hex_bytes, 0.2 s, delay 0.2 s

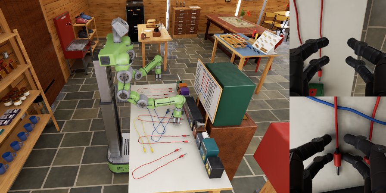R 251 1102 1158, -6 100 1, 17 0 98, 19, tips 18 -17 147, 18 18 147, -18 16 146, -18 -16 146. L 127 1015 1783, 0 100 0, -5 0 100, 30, tips 18 23 147, 18 -23 147, -18 -23 147, -18 23 147. Base. Camera 1918, -1 57 82, 100 3 0

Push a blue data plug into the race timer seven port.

800800800800800800F9080082C8008007D58008007E17FB8008137F9800800800800800800C2D800800800800800800800800800800800800800800800
